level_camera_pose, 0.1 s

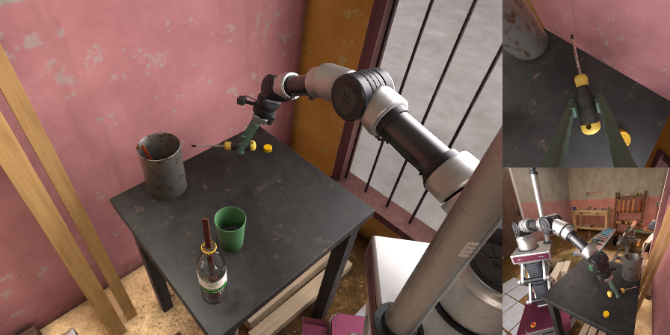R -24 809 945, -41 91 5, 8 -2 100, 33. Camera 881, 1 70 72, 100 -1 0
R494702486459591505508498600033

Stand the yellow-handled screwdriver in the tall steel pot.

R491690485462592508500491600001
